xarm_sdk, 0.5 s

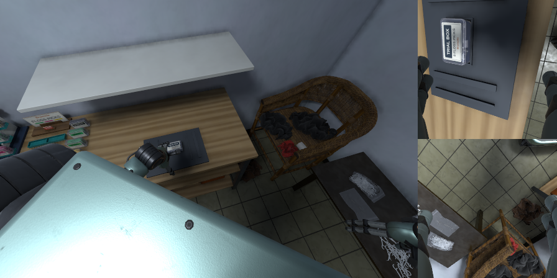R 347 -477 194, 0 0 -100, 0 100 0, 126, tips 0 -75 146, 12 74 147, -12 74 147. L 335 336 118, 37 14 -92, -70 -61 -37, 126, tips 0 75 146, 12 -74 146, -12 -73 146. Base. Head 24 58. Camera 114 27 819, 48 22 -85, 41 -91 0
right.set_servo_cartesian([346.5, -476.8, 193.8, 179.9, -0.2, -180.0])
right.set_gripper_position(850)
right.move_thumb(0.0, -74.9, 145.6)
right.move_index(11.5, 73.6, 146.7)
right.move_middle(-11.5, 73.6, 146.7)
left.set_servo_cartesian([335.2, 335.8, 117.7, -157.9, -7.7, -51.7])
left.set_gripper_position(850)
left.move_thumb(0.0, 75.2, 145.6)
left.move_index(11.5, -73.9, 146.4)
left.move_middle(-11.5, -73.5, 146.5)
base.move(0.0, 0.0, 0.0)
head.move(24.0, 58.0)

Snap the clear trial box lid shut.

finish()
